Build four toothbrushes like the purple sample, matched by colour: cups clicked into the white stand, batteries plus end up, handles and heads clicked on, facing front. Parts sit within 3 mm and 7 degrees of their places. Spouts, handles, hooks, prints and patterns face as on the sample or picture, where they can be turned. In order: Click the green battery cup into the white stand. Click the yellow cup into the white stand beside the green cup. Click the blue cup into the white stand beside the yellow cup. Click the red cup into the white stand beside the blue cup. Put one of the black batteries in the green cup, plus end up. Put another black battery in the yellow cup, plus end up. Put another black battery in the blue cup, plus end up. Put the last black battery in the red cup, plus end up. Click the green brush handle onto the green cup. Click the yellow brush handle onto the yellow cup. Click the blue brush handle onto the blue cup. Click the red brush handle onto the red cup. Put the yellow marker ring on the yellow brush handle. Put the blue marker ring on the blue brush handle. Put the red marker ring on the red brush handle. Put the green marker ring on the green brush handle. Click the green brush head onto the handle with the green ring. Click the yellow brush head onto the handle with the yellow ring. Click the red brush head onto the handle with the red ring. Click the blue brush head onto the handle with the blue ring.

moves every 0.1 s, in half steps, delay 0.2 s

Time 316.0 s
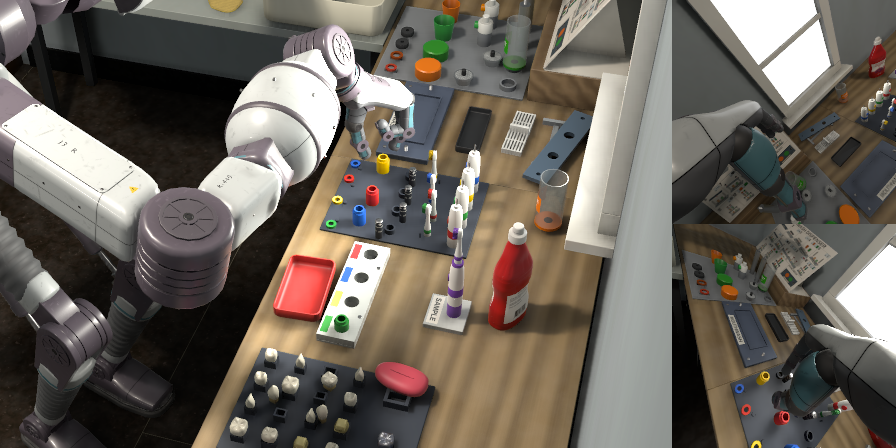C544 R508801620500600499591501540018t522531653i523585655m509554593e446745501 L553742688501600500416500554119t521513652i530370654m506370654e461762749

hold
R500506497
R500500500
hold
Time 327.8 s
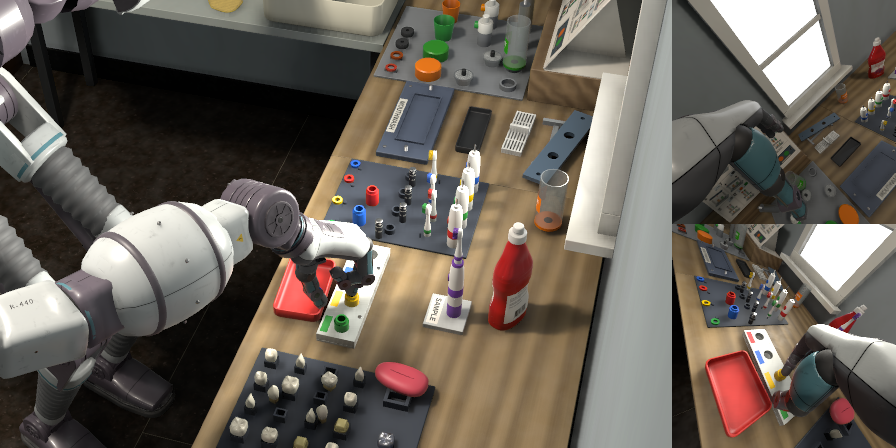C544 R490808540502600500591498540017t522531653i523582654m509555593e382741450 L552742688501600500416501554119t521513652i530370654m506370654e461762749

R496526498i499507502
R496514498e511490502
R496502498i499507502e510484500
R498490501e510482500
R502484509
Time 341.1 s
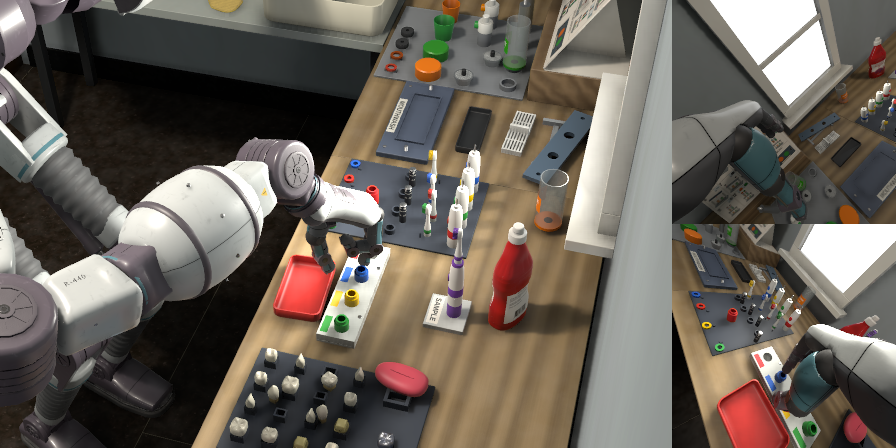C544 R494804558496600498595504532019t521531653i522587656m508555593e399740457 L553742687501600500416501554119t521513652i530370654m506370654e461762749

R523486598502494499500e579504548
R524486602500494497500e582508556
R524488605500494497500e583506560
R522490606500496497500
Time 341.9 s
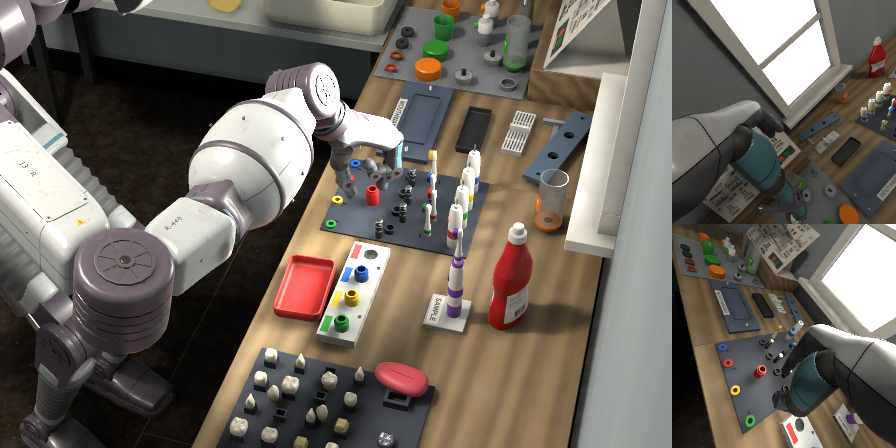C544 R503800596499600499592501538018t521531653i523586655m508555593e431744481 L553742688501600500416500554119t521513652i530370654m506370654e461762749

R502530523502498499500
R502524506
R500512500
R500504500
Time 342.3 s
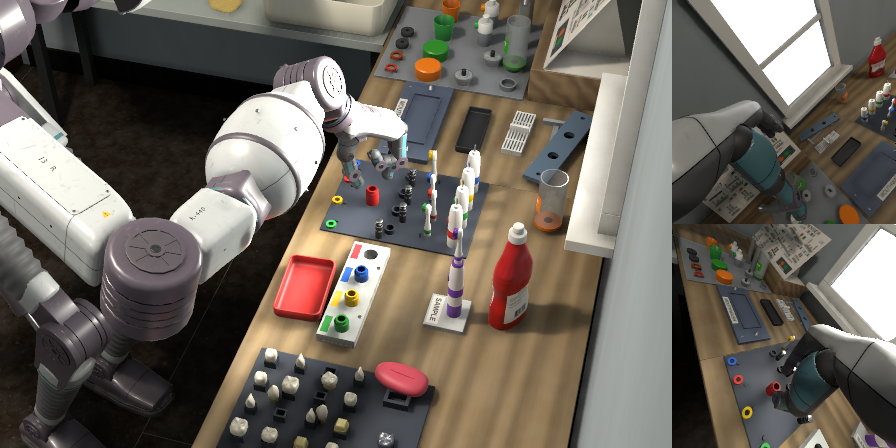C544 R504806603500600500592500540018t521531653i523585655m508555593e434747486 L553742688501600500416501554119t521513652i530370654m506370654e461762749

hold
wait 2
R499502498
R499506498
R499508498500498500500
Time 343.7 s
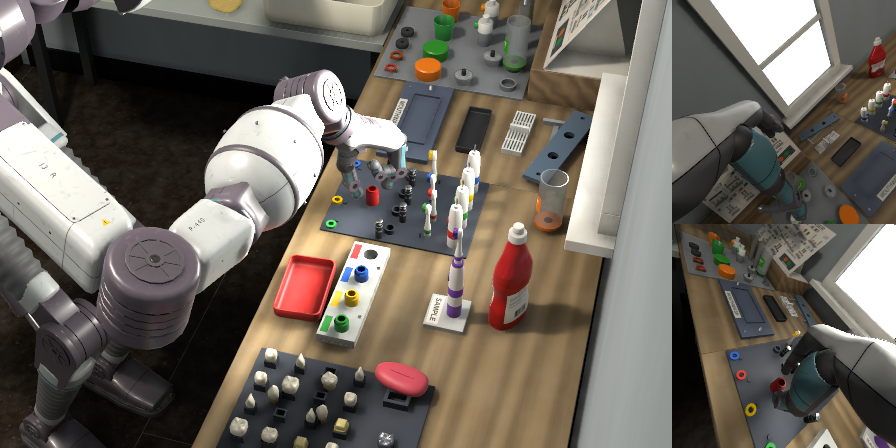C544 R504810603500600500591500541018t521531653i523585655m508555593e433751486 L553742688501600500416501554119t521513652i530370654m506370654e461762749

hold
hold
hold
hold
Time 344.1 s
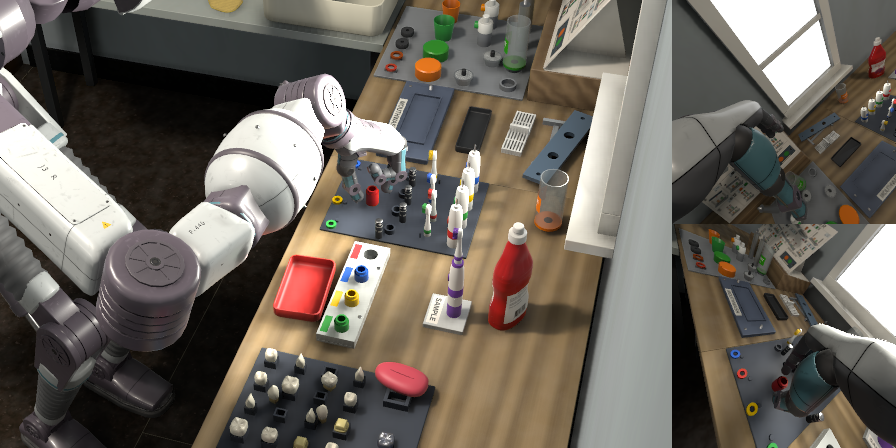C544 R504812603500600500591500541018t521531653i523585655m508555593e433752486 L553742688501600500416501554119t521513652i530370654m506370654e461762749

hold
Rt500502501i500495500
Rt500503501i500493500
Rt500504500i501493499
Rt500505500i501493500
Rt500506500i501494500
hold
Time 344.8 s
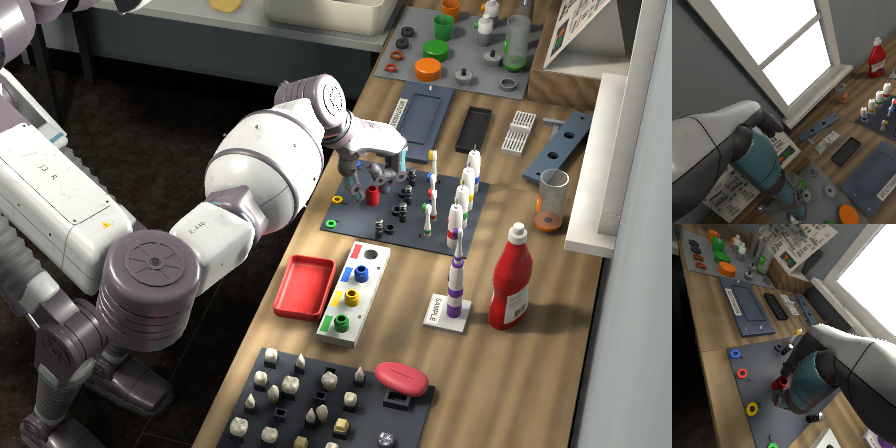C544 R504812603500600500591500541012t522534653i524579655m508555593e433752486 L553742688501600500416501554119t521513652i530370654m506370654e461762749

Rt500503499i500496499
Rt500509497i501490497m500500497
Rt501515495i502484494m500499496
Rt501518495i503483494
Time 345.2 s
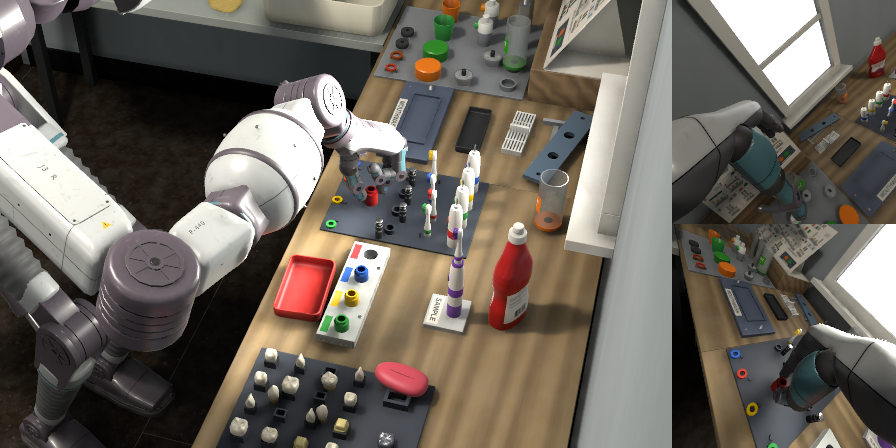C544 R504812603500600500591500541007t522537653i524575655m508555592e433752486 L553742688501600500416501554119t521513652i530370654m506370654e461762749

Rt502518495i503482494m500500496
Rm500500496
Rm500500496
Rm500500496
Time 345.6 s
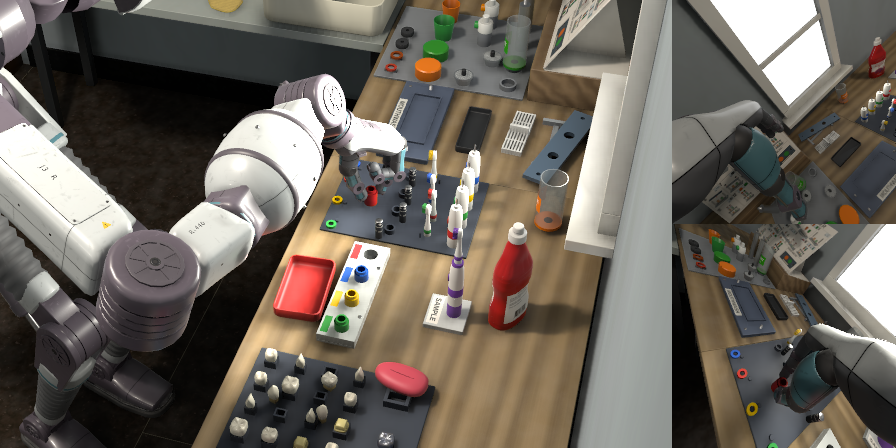C544 R504812603500600500591500541006t521538653i524574655m509554587e433752486 L553742688501600500416501554119t521513652i530370654m506370654e461762749

hold
R499492498m500500496
R500476497500502500500e505482496
R501458482500504500500m500500497e498470484
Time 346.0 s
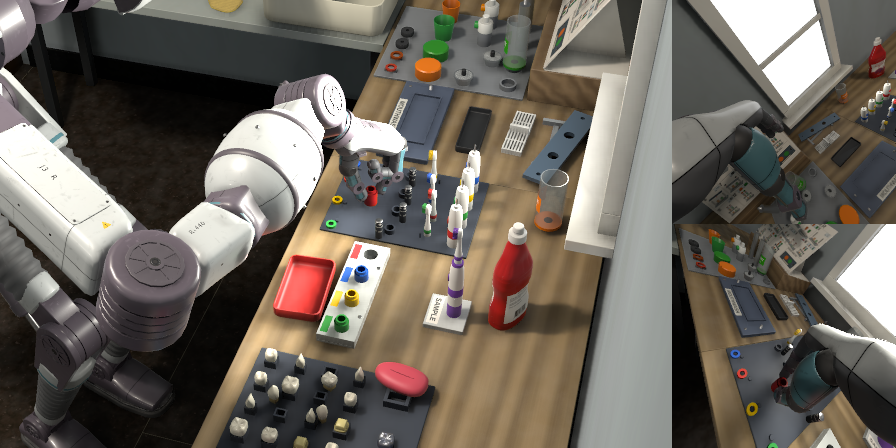C544 R504812603500600500591500541006t521538653i524574655m509554583e433752486 L553742688501600500416501554119t521513652i530370654m506370654e461762749

R499448456500508500500m500501498e482462466
R499448426500512500500e462464449
R498460404501512502500e444470439
R498472394501512502500e435476436
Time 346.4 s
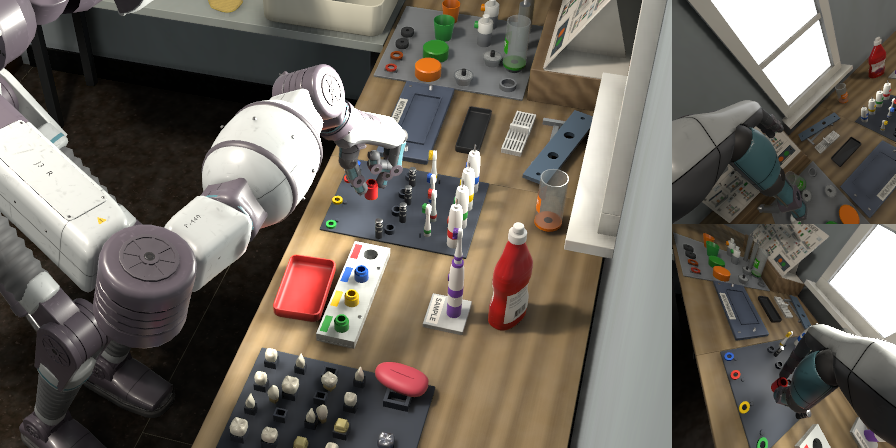C544 R504803597500600500593500537006t521538653i524574655m509555580e429745479 L553742688501600500416501554119t521513652i530370654m506370654e461762749

R498482391500512500500e430478437
R499502408500512500500e441492452
R499532436500510500500e456514471
R499550466500508500500e474528489
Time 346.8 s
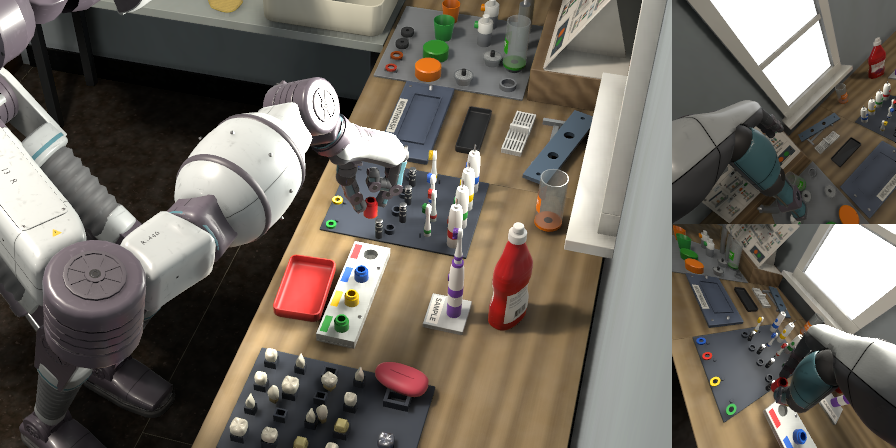C544 R503798575500600500596499528006t521538653i524574655m509555580e415741467 L553742687501600500416501554119t521513652i530370654m506370654e461762749

R502546486
R499530498500502500500
R500514500
hold
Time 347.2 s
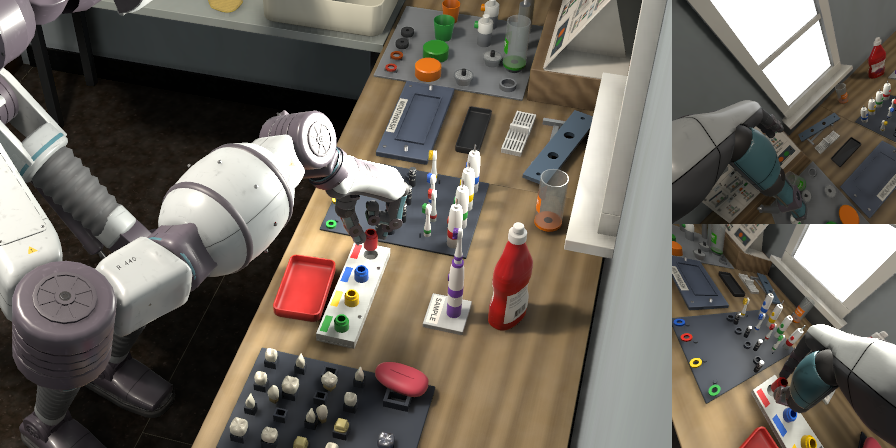C544 R503807568500600501597500524006t521538653i524574655m509555580e412746466 L553742688501600500416501554119t521513652i530370654m506370654e461762749

hold
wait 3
R500504500
R500508500
R500512500
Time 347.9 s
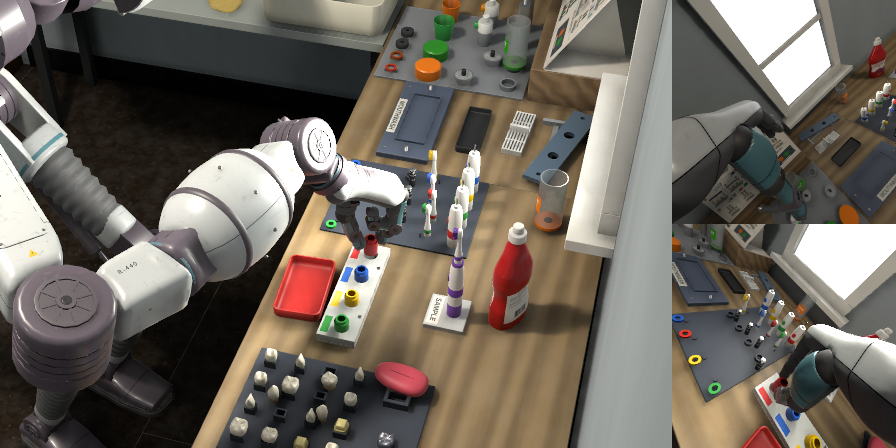C544 R503808568500600501597499524006t521538653i524574655m509555580e412747466 L553742688501600500416501554119t521513652i530370654m506370654e461762749

R500510500
R500510500
R500510500
R500510500
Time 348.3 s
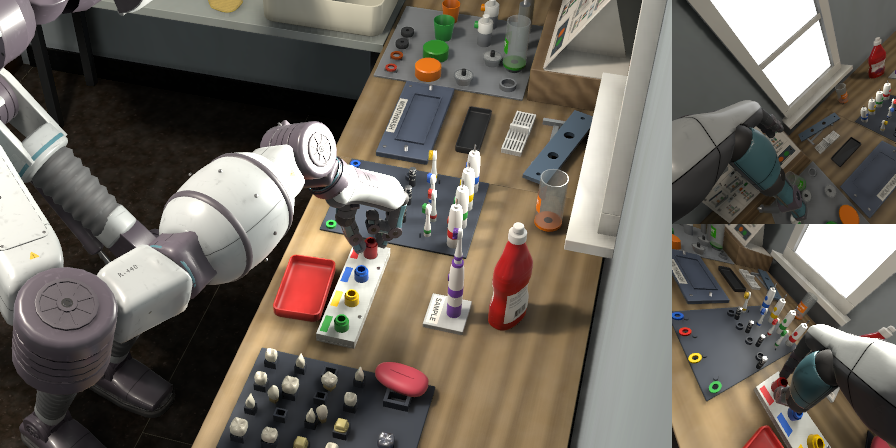C544 R503810568500600501597500524006t521538653i524574655m509555580e411748466 L553742688501600500416501554119t521513652i530370654m506370654e461762749

R500508500
hold
hold
hold
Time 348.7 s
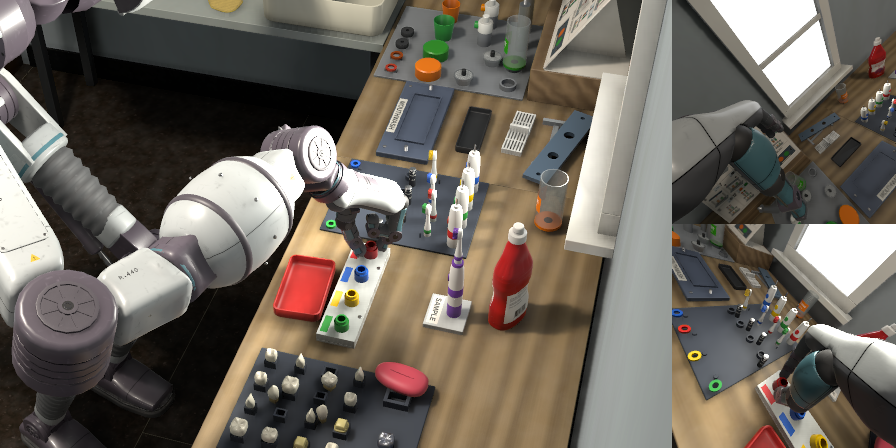C544 R503811568500600501597499524006t521538653i524574655m509555580e411749466 L553742688501600500416501554119t521513652i530370654m506370654e461762749

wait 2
Rt501509498i501491498
Rt501500500i500499500
Rt500499500i500501500
Rt500499500
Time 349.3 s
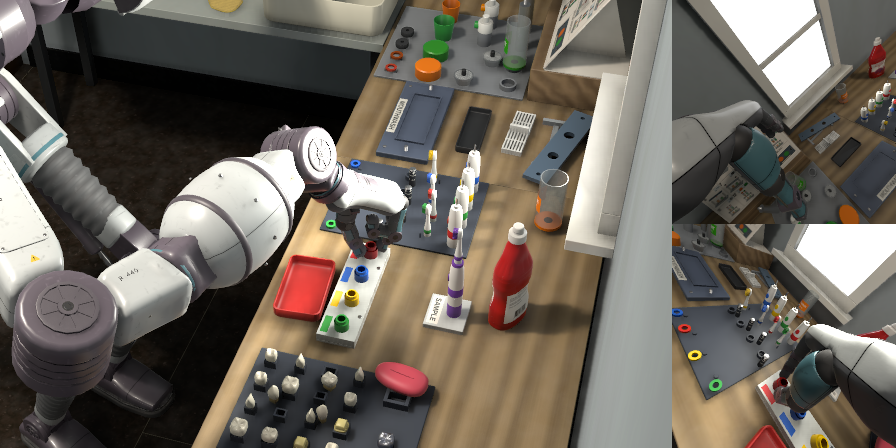C544 R503811568500600501597499524007t521538653i524575655m509555580e411749466 L553742688501600500416501554119t521513652i530370654m506370654e461762749

hold
Rt500499500i500501500
Rt500495499i500505499m500500501
Rt500492500i499510499m500499506
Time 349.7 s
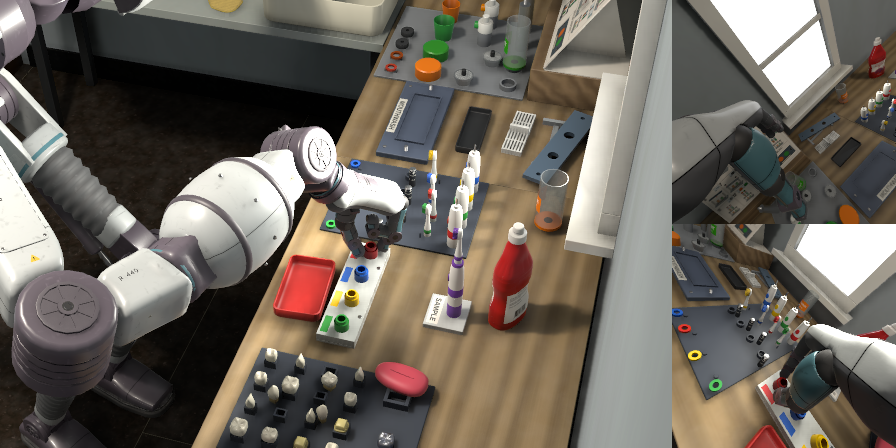C544 R503811568500600501597499524010t522536653i524576655m509555579e411749466 L553742688501600500416501554119t521513652i530370654m506370654e461762749

Rt500494500i499508500m500499505
Rt500498500m500500509
R500496500t500502500m500500506
R500486500t500502500i500499500m500500506
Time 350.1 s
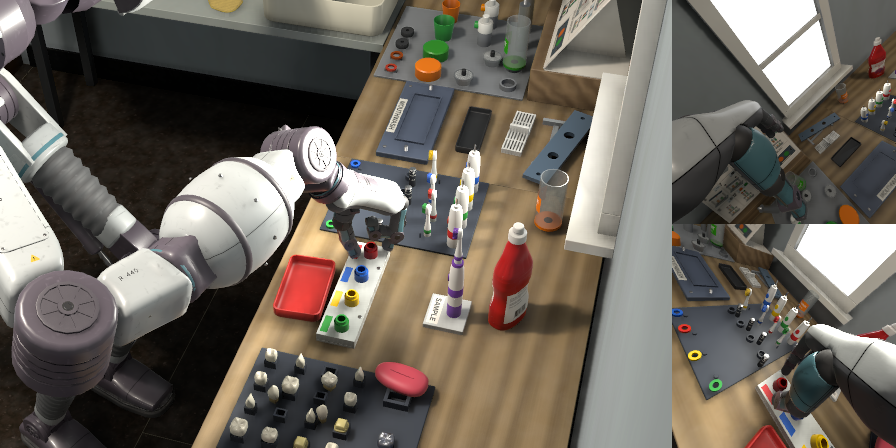C544 R503811568500600501597499524020t521530653i523586655m509554587e411749466 L553742688501600500416501554119t521513652i530370654m506370654e461762749

R498476501
R497470500m500500503e502480496
R488474497e497478492
R475482494
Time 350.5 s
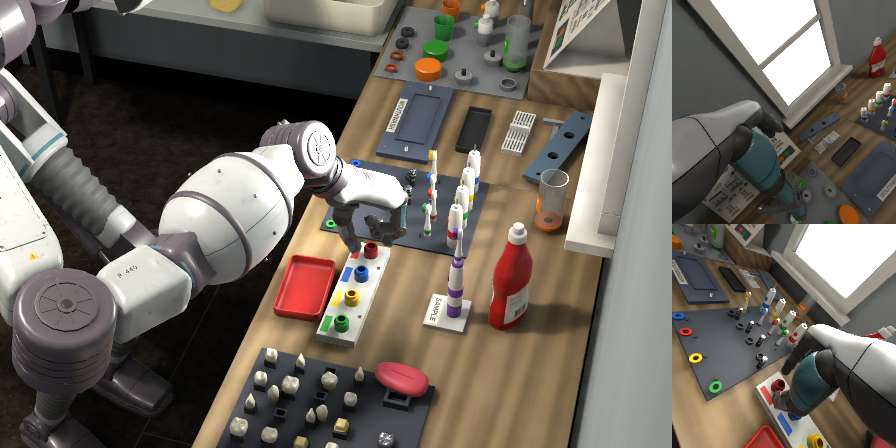C544 R503806568500600501597499524018t522531653i523585655m509554592e411747466 L553742688501600500416501554119t521513652i530370654m506370654e461762749

R467496492
R468502491
R476506495
R488508497
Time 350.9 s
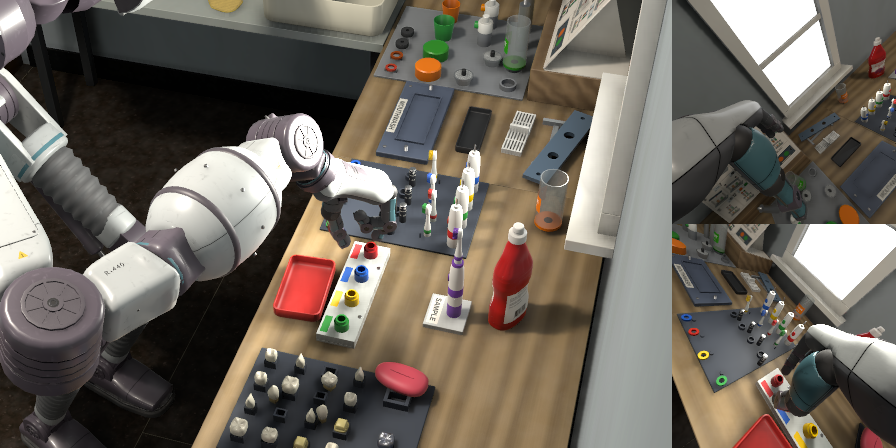C544 R497805567501600501597499524018t522531653i523585655m509554593e407746463 L553742687501600500416501554119t521513652i530370654m506370654e461762749

R497510500
R500514500
R500516500
R500516500
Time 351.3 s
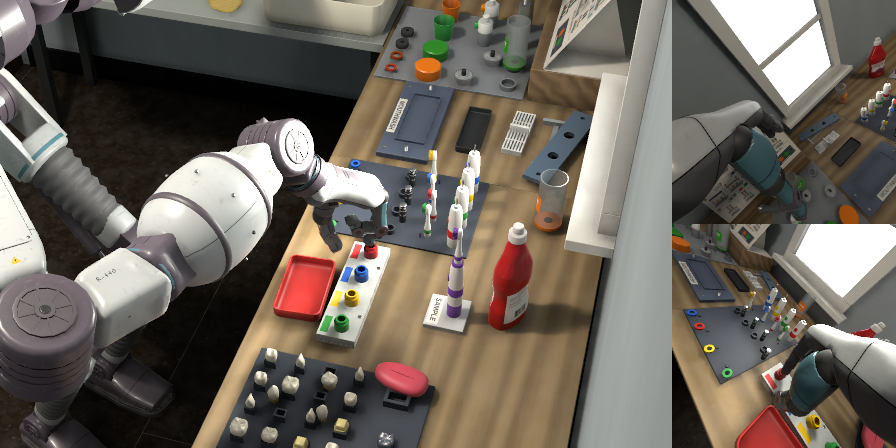C544 R496808567500600501597499524018t522531653i523585655m509554593e406747463 L553742688501600500416501554119t521513652i530370654m506370654e461762749

R500516500
R499520498
R499524498
R499530498i499501500e502506503
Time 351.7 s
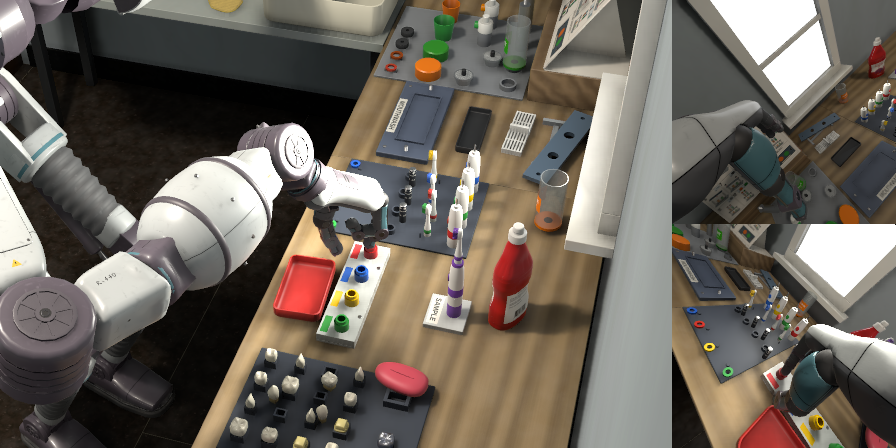C544 R496809567502600501597498524017t522531653i523584655m509554593e406749463 L552742688501600500416501554119t521513652i530370654m506370654e461762749

R499532498i499502500
R498532497
Ri499504501
hold
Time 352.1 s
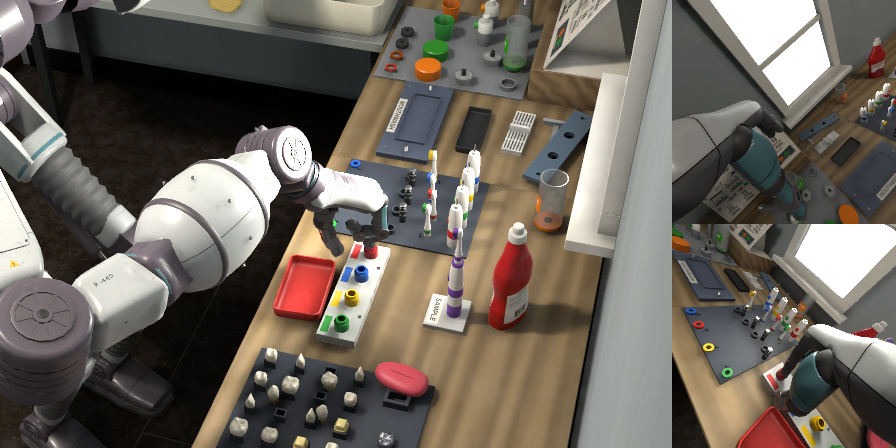C544 R496809567504600502597496524017t522531653i523583654m509554593e405749462 L552742688501600500416501554119t521513652i530370654m506370654e461762749

Ri499504502
R498524497i499505502
R498514497
R499500498
R500486497i499504501
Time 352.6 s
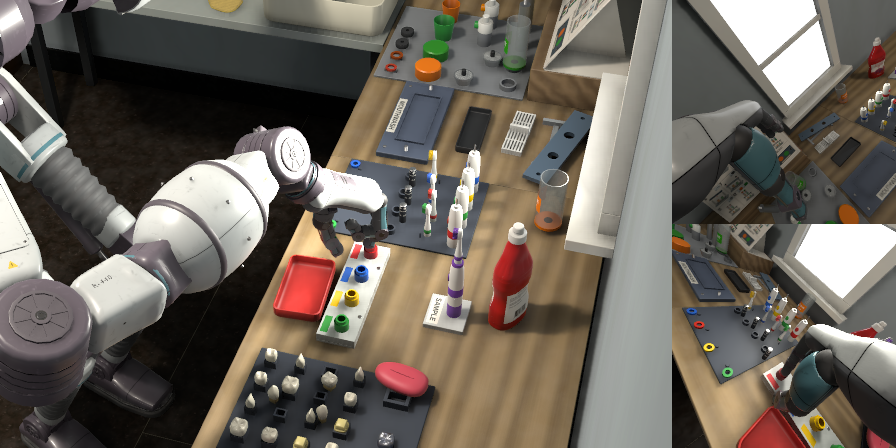C544 R496809567503600502597497524017t522531653i523584655m509554593e405749462 L552742688501600500416501554119t521513652i530370654m506370654e461762749

R504478502498498504500i499504501
R509474508498492501500
R518478524498482501500i500499499e528474511
R531480544498470501500i501497499e547468522
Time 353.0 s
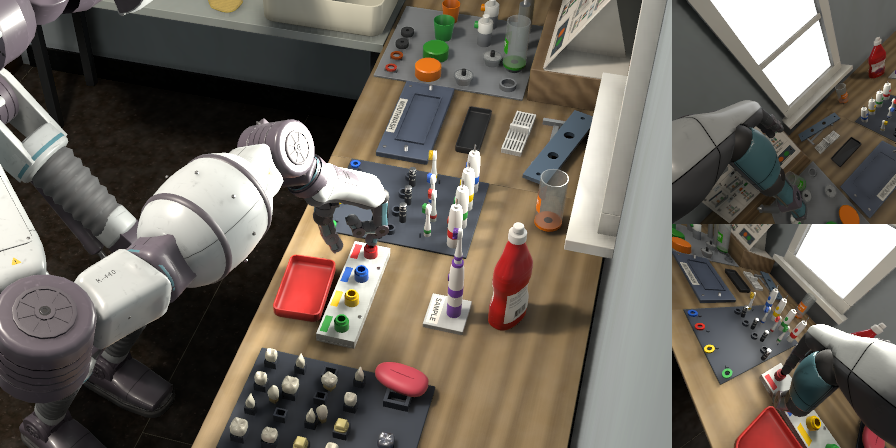C544 R496805567501600501597499526019t522531653i522588656m509554593e407746463 L553742687501600500416501554119t521513652i530370654m506370654e461762749

R540482557498466501500e560470533
R544486562498464501500e560476537
R534498549500470500500e546486531
R520514527502482499500
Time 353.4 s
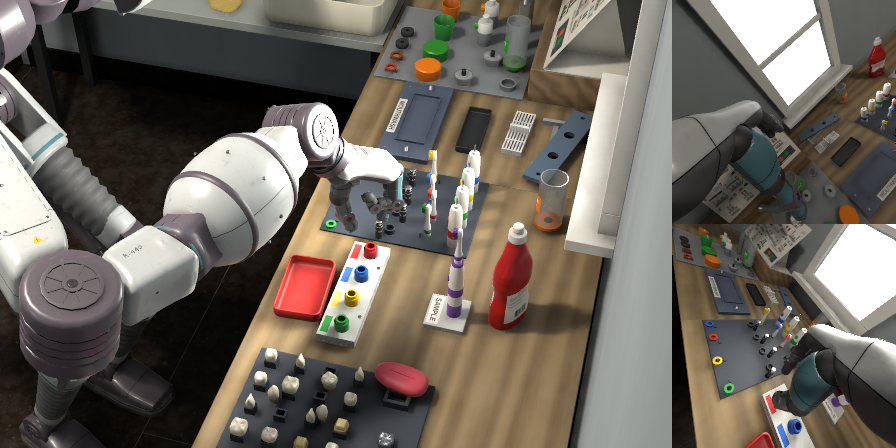C544 R505802579500600499587501550018t522531653i523585655m509554593e418740469 L553742688501600500416501554119t521513652i530370654m506370654e461762749

R506520508502492499500
R500512500
R500502500500498500500
hold
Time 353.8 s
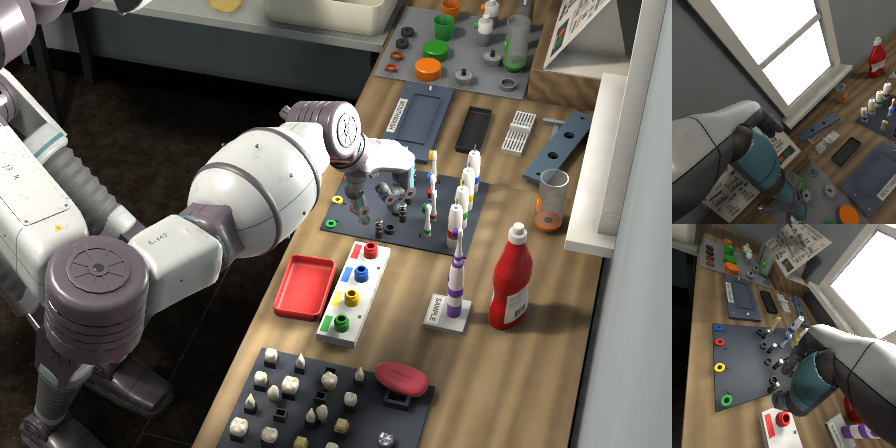C544 R506804581500600500584500555018t522531653i523585655m509554593e421740471 L553742687501600500416501554119t521513652i530370654m506370654e461762749

hold
R498502501
hold
hold
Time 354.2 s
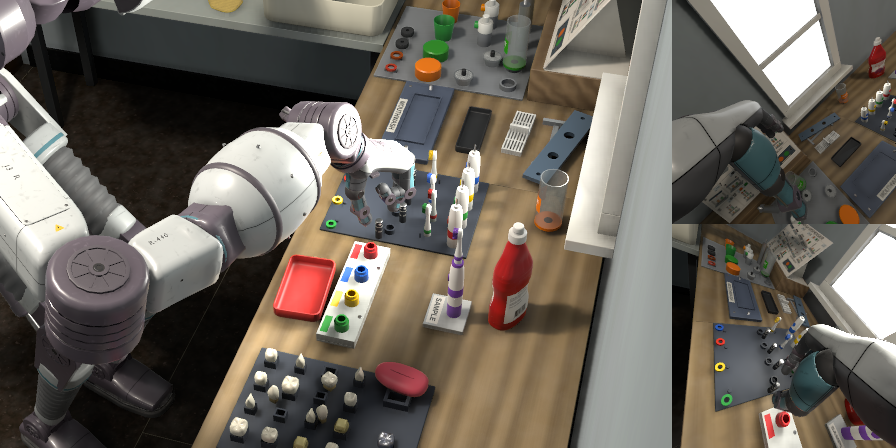C544 R506804582500600499583500555018t522531653i523585655m509554593e421740471 L553742688501600500416501554119t521513652i530370654m506370654e461762749

hold
R500502500t500503500i500496500
R500504500t500504500i500494500
R500508500t500504500i500494500
R500510500t500504500
R500512500t500504499i501495499m500500499
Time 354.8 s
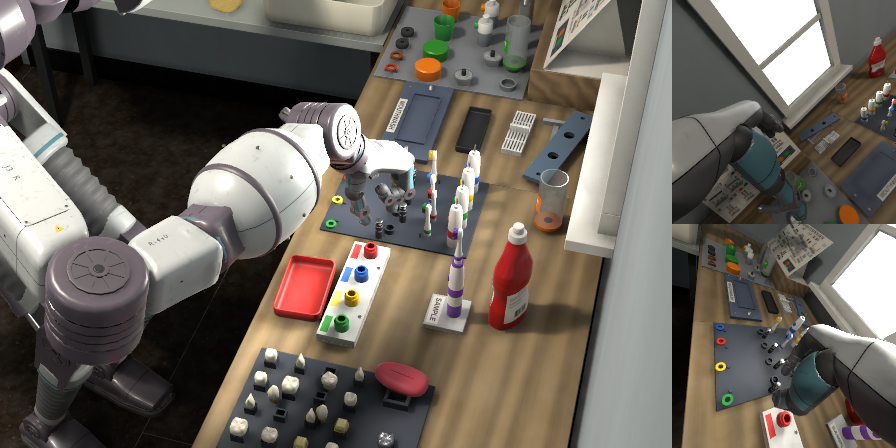C544 R506805582500600499583500555012t522535653i523580655m509554593e421741471 L553742688501600500416501554119t521513652i530370654m506370654e461762749

R500512500t499500500i500499500m499500500
R500512500t499500500i500499500m499500500
R500510500i500502500m500500501
R500510500i500501500
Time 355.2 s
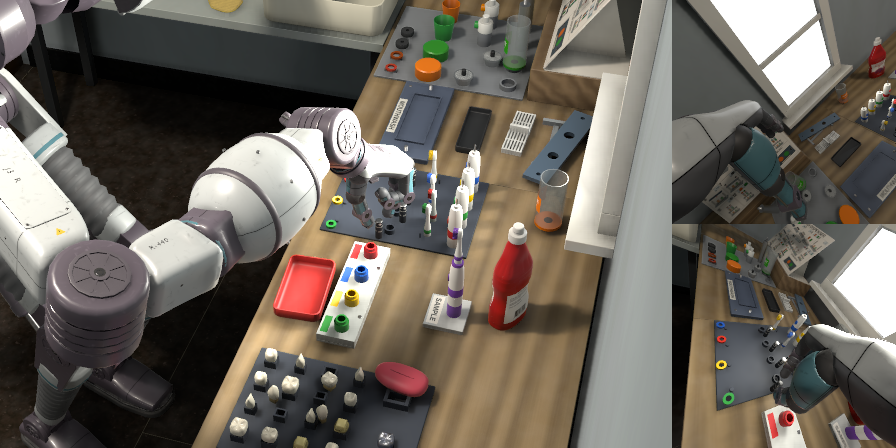C544 R506807582500600499583500555008t521537653i524577655m508554592e421743472 L553742688501600500416501554119t521513652i530370654m506370654e461762749

R500510500
R500510500t500501500
hold
hold
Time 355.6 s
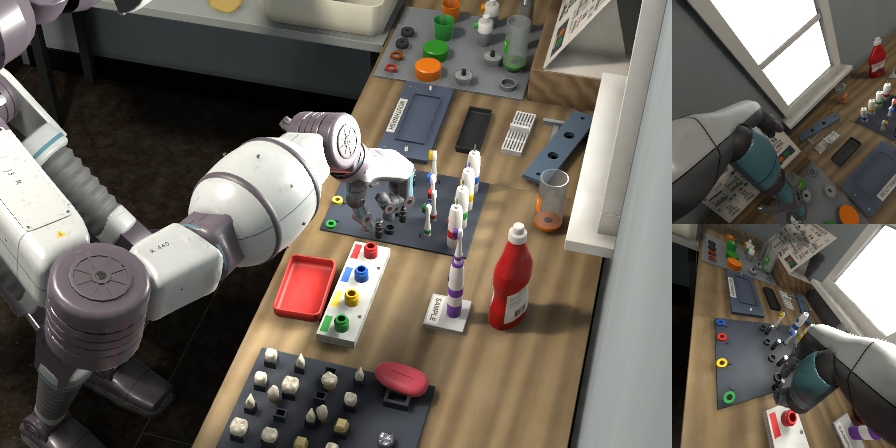C544 R506810582500600499583500555009t521537653i524579655m509554593e421744472 L553742688501600500416501554119t521513652i530370654m506370654e461762749

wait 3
Rt500503500i500497500
Rt500504500i500495500
Rt500504500
Rt500504500i501495500
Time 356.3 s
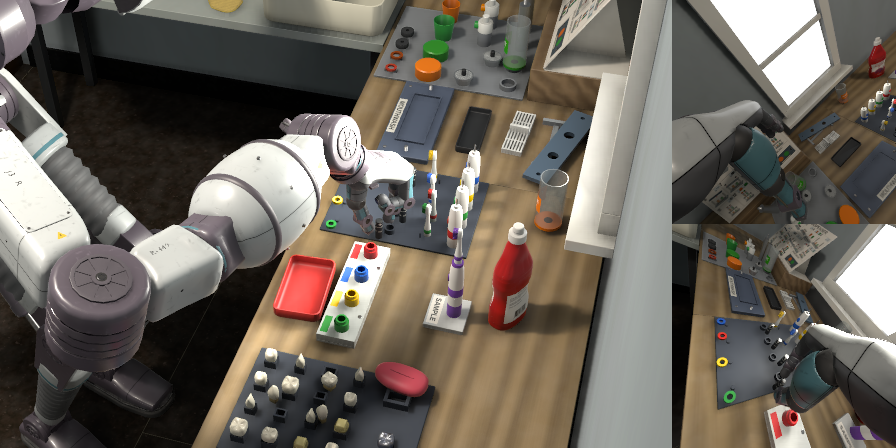C544 R506810582500600499583500555004t521540653i524575655m509554593e421744472 L553742688501600500416501554119t521513652i530370654m506370654e461762749

Rt500504500i501495500
Ri501495500
Rt500501499i500498499
Rt501506498i501493497m500500497
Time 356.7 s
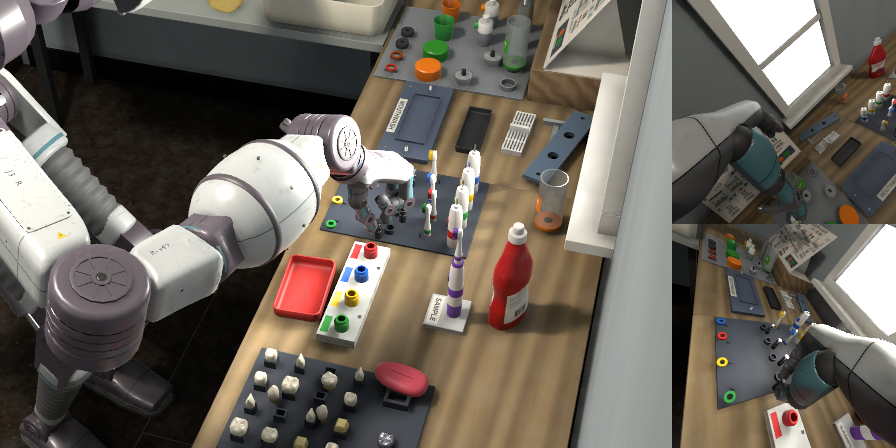C544 R506810582500600499583500555000t521543653i524572656m509554593e421744472 L553742688501600500416501554119t521513652i530370654m506370654e461762749

Rt502512496i502489495m500499496
Rt501514496i502487496
Rm500500496
Rt502512496m500500496
